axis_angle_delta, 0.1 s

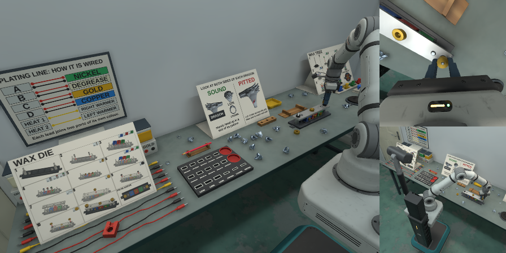R 429 -489 83, 0 0 -100, 53 -85 0, 27. Base. Camera -67 761 670, 72 -44 -53, -57 -82 -9

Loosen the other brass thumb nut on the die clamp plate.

position: 0.0 0.0 0.0; rotation: -0.02 0.01 1.00 30.0; gripper: 1.8
base: 0.0 0.0 0.0
